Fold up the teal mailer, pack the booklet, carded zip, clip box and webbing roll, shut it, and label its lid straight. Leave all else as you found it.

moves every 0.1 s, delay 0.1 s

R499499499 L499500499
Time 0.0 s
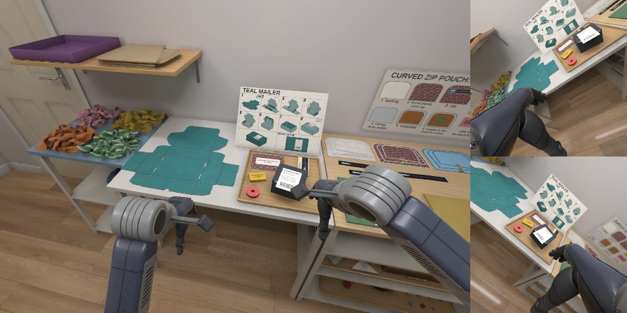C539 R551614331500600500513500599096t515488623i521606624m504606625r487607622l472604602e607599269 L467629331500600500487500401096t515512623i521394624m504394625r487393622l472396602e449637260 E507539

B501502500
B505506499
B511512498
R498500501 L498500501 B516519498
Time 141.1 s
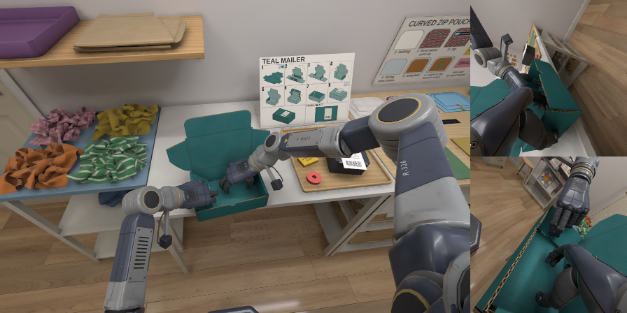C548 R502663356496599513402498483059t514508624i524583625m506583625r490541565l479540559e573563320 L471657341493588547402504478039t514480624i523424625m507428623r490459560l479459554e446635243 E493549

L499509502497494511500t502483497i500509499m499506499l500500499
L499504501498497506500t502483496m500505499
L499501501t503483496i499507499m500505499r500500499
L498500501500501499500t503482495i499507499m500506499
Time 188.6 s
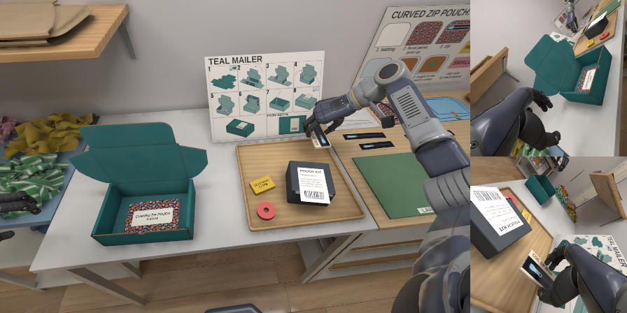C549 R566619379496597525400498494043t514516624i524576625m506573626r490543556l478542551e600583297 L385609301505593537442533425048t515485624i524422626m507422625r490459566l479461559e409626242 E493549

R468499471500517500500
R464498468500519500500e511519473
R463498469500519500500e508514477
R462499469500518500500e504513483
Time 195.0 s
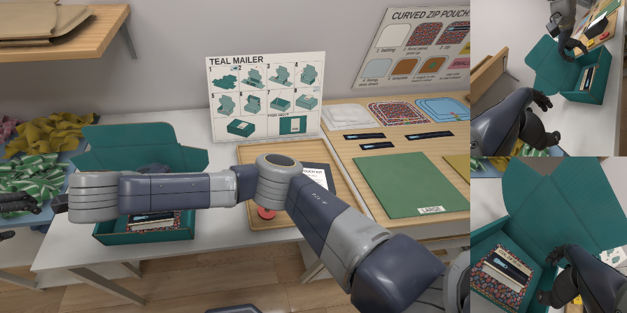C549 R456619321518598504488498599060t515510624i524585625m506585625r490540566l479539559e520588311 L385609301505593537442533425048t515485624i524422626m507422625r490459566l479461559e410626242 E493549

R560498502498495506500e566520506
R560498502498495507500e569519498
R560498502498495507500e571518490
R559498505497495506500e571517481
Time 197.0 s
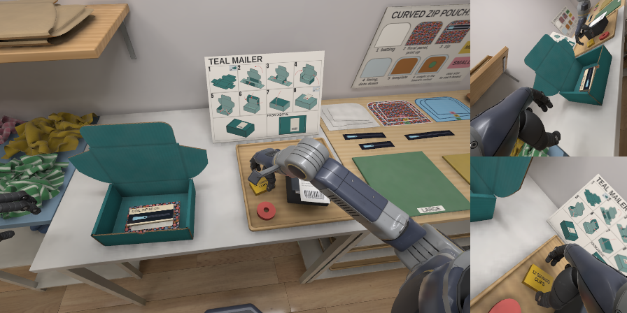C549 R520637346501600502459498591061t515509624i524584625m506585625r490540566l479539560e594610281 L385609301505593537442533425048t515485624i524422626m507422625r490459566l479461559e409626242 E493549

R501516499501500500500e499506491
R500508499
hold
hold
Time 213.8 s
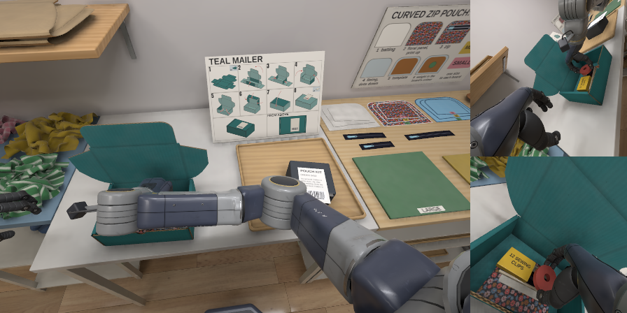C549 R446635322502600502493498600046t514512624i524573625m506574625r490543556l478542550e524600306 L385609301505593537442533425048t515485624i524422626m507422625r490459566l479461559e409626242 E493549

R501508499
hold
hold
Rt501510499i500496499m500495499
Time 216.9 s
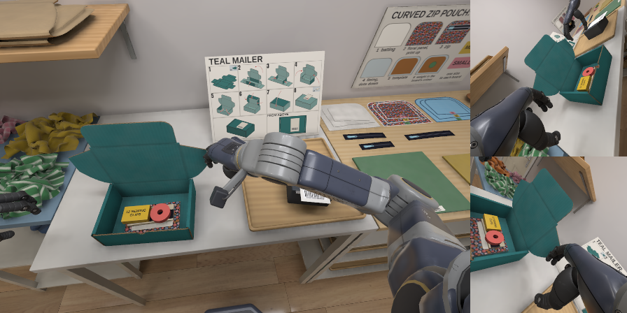C549 R495608332495598521429482568068t515505624i524588625m506588625r490540566l479539560e582599303 L385609301505593538442533425048t515485624i524422626m507422625r490459566l479461559e409626242 E493549

R556488512506477499500
R556488513506478499500
R556488513506477499500
R556488513506477499500
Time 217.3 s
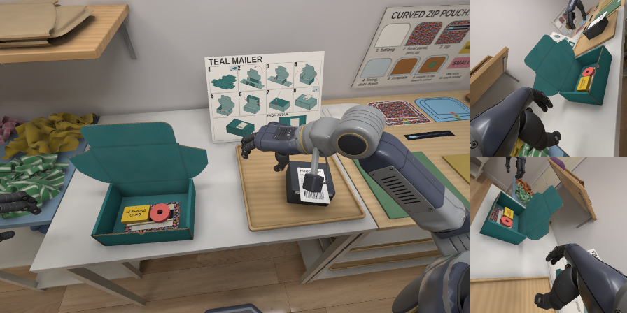C549 R519603338488595528410477538068t515505624i524588625m507589625r490540566l479539560e604598281 L385609301505593538442533425048t515485624i524422626m507422625r490459566l479461559e409626243 E493549

R542490510505482499500
R519495504502491500500
hold
hold
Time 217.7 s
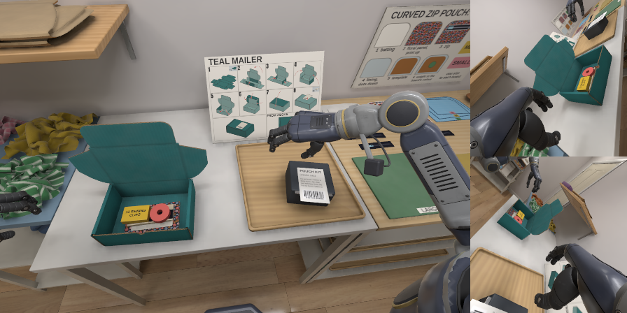C549 R533599341481593530405475517068t515505624i524588625m507589625r490540566l479539560e608598273 L385609301505593537442533425048t515485624i524422626m507422625r490459566l479461559e409626242 E493549

R500500499
B499503500
B496512499
B491525497
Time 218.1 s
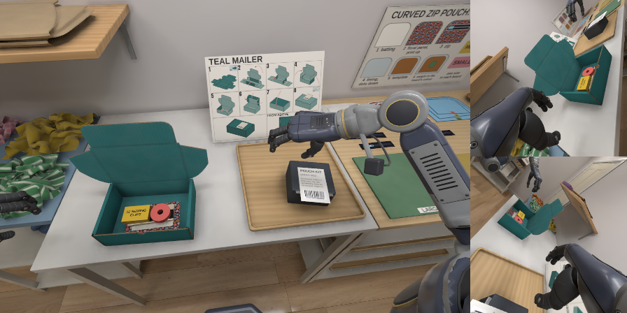C549 R533599341482594530405476517068t515505624i524588625m507589625r490540566l479539560e608597274 L384609301505593537442533425048t515485624i524422626m507422625r490459566l479461559e409626242 E493549

B487537495
B484546495
B481552494
B480556493
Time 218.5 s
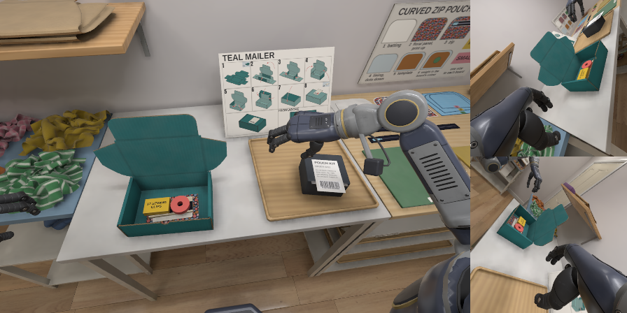C549 R533599341482594530404476517068t515505624i524588625m507589625r490540566l479539560e611597275 L384609301505593537442533425048t515485624i524422626m507422625r490459566l479461559e411626243 E493549

B480556493
B481553494
B484546495
B487537496
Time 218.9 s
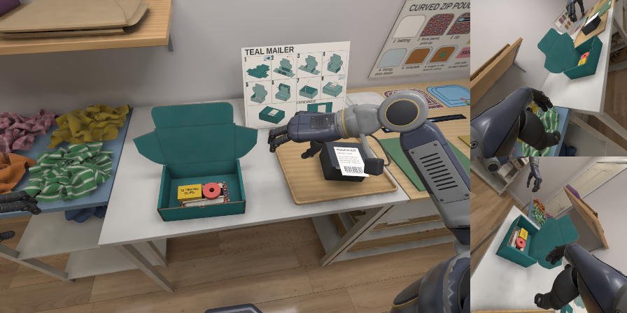C548 R533599342482594530404476517068t515505624i524588625m507589625r490540566l479539560e612597276 L385610301505593538442534425048t515485624i524422626m507422625r490459566l479461559e412626244 E493549

B490527497
B495514498
hold
hold
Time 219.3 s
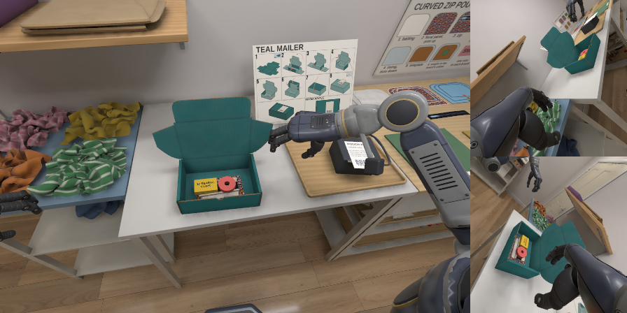C548 R534599342482594530404476517068t515505624i524588625m507589625r490540566l479539560e610598274 L386610302505593538442534425048t515485624i524422626m507422625r490459566l479461559e411626243 E493549

hold
hold
hold
hold
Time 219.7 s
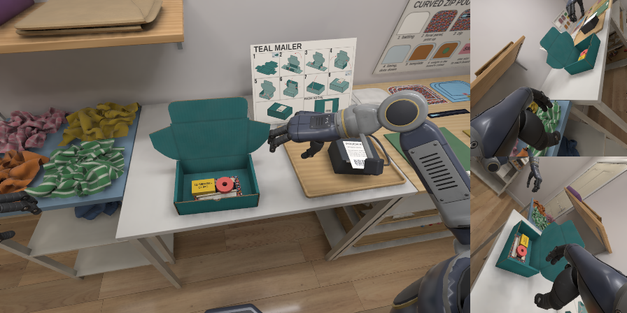C549 R533599341482594530404476517068t515505624i524588625m507589625r490540566l479539560e608597274 L385609301505593537442533425048t515485624i524422626m507422625r490459566l479461559e409626242 E493549

hold
hold
R501498502500498500500t500505500i500495500m499496500 L521493514500508502500e494497496
R500495505501495500500t500506500i500494500m499490500 L541487529501516503500e486492493
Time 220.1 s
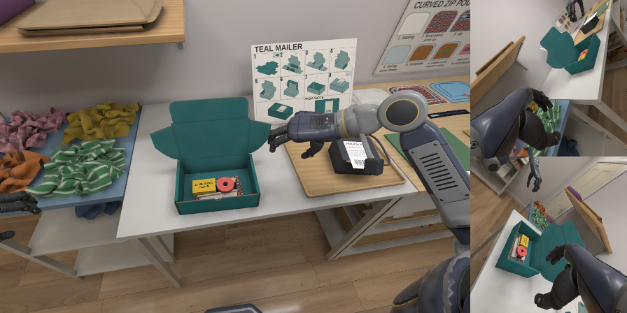C549 R533599342482594530404476517068t515505624i524588625m507589625r490540566l479539560e609597274 L386609302505593537441533426048t515485624i524422626m507422625r490459566l479461559e409626243 E493549

R501494507501494500500m500495500 L547485534501518503500e479487494
R501494507500495501500t500505500i500495500m500495500 L547485534501518503500e473482499
R500494507501495501500t500504500i500496500m500497500 L548485533502518503500e476482513
R500495507501494500500t500504500 L548485533502518502500e482483528
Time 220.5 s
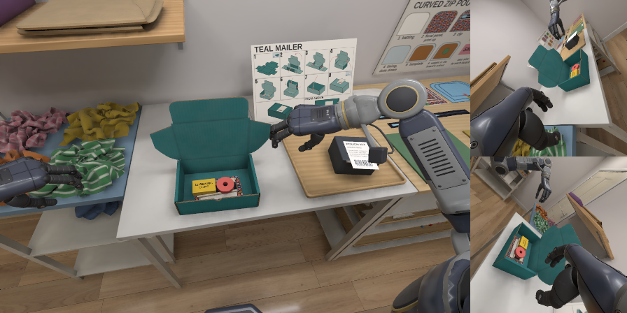C549 R533597345479593529403475509053t515512624i524580625m506581626r490540566l479539560e608595278 L407603317510593536421530446048t515485625i524422626m507422625r490459566l479461559e400620241 E493549

R501495507501494500500t500504500i500498500m500497499 L548485534501519502500e486481537
R501494507501495500500t500502500i500499500m500499500 L548485534501519503500e489478542
R501494506500495500500t500504500i500497500m500497500 L548485534502518503500e494476544
R500494507500494500500t500499500i499500500m500501500 L544486532502518503500
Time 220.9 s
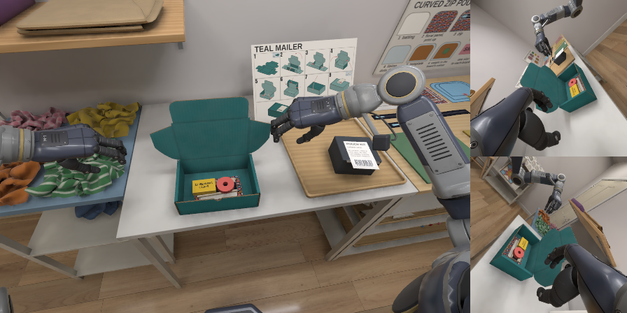C549 R533595348476593528403475500047t515516624i524578625m506578625r490540566l479539560e607593282 L428596332516593533408526471048t515485625i524422626m507422625r490459566l479461559e393611256 E493549

R497495510501489501500t500499500i500501500m500501500 L529490526502518501500
R494496513502484502500 L512494520502518499500
R491496515501482502500 L504496518502518498500
R491496516501482501500 L503496517502518498500
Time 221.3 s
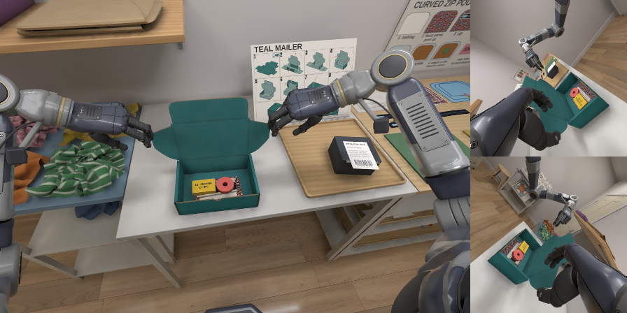C549 R531593353469592524406474481048t515515624i524578625m506578625r490540566l479539560e603590290 L439593343524593529403526498048t515485625i524422626m507422625r490459566l479461559e393601273 E493549

R492496516501482501500 L503496517502518498500
R492496515501482501500 L503495517502518499500
R492496516501482501500 L504495517502518499500
R492497516501482501500e472477527 L504496517502518499500
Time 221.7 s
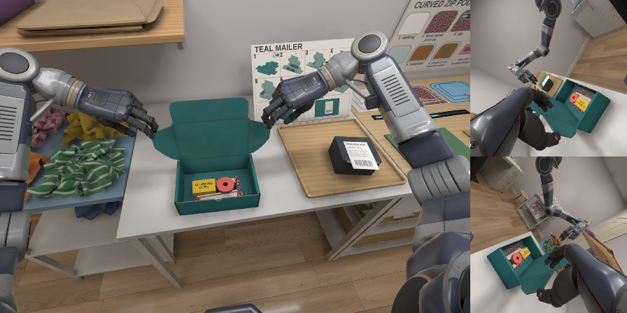C549 R527591361462591515416472454048t515515624i524578625m506578625r490540566l479539560e595583302 L441591351534591523408528526048t515485625i524422626m507422625r490459566l479461559e396592284 E493549

R492497516502482501500e469474526 L504497517502518499500
R492496515502484501500e466474524 L504497516501516499500
R495496508501490501500 L502497509501509500500
L501498501501503500500
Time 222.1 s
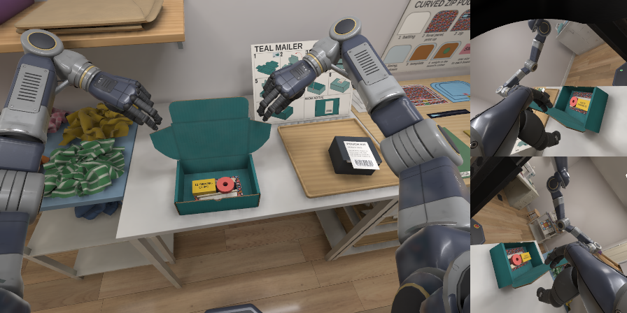C549 R524590367457590506431471434048t515515624i524578625m506578625r490540566l479539560e581572314 L444590358541590515418529549048t515485625i524422626m507422625r490459566l479461559e404579296 E493549

hold
hold
hold
hold
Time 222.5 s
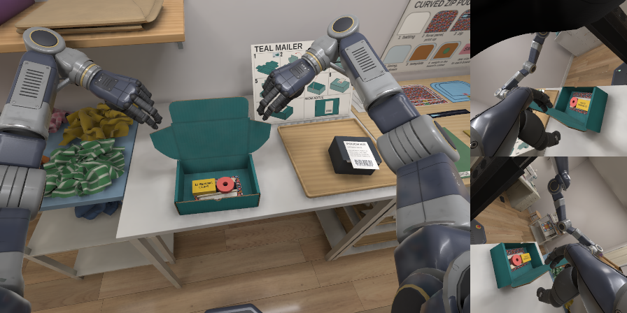C549 R524589368457590506431472433048t515515624i524578625m506578625r490540566l479539560e580571315 L444589358541590515418529550048t515485625i524422626m507422625r490459566l479461559e405577298 E493549

R499501499 L500500500
hold
hold
hold
R493509497500501500500 L507510499500499500500
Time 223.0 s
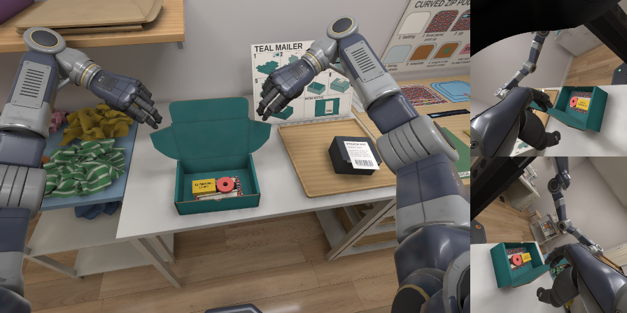C549 R524590367457590506431472433048t515515624i524578625m506578625r490540566l479539560e580571315 L444589359541590515418529550048t515485625i524422626m507422625r490459566l479461559e405577297 E493549

R487519495500502500500 L514519499500498500500
R485522495500503500500 L517522499500498500500
R487520495500504500500 L516520498500497500500e501515495
R491512495498509501500 L511512497498491499500
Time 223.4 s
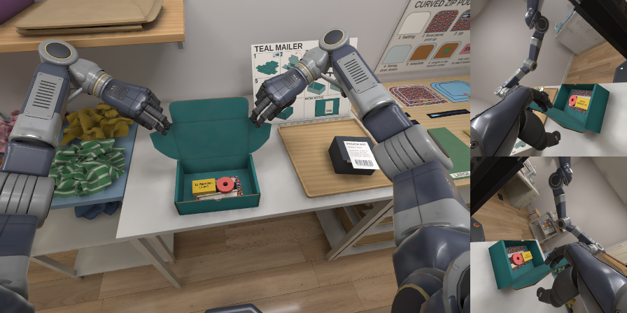C549 R519597366457590507429472435048t515515624i524578625m506578625r490540566l479539560e580576314 L448596359541590516417529548048t515485625i524422626m507422625r490459566l479461559e406583296 E493549

R495503495496515502500 L506503497497485497500
R497499494495517503500e516515486 L504500495496483496500
R497499494494517503500 L504499494495483496500
R498499493493517504500 L503498494494483495500
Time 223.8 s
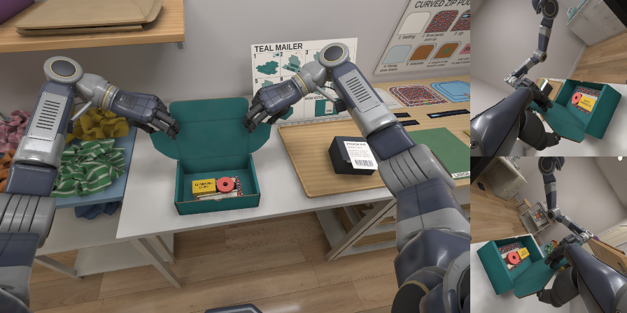C549 R516600365457590511419467452048t515515624i524578625m506578625r490540566l479539560e585584308 L452600358540590520411533530048t515485625i524422626m507422625r490459566l479461559e404592290 E493549

R498498493493516504500 L503499494494484494500
R498498493493516505500t501501500 L504499494494484494500t501499500m499500500
R497498493493516506500 L504498493495484493500
R497498493494515508500t502503500e509518481 L504498493496484491500t503498500
